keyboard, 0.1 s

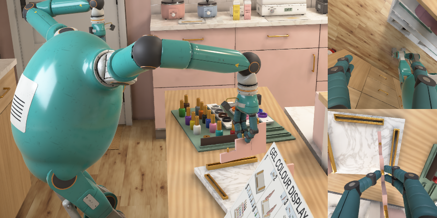R 228 617 1409, -1 100 4, -39 -4 92, 2, tips 0 -10 144, 12 9 146, -12 9 146. L -308 532 2202, 0 100 0, 53 0 -85, 126, tips 0 75 145, 12 -74 147, -12 -74 147. Base. Camera 750, -1 34 94, 100 4 0

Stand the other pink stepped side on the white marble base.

R> x2 B 3 6 -0.6
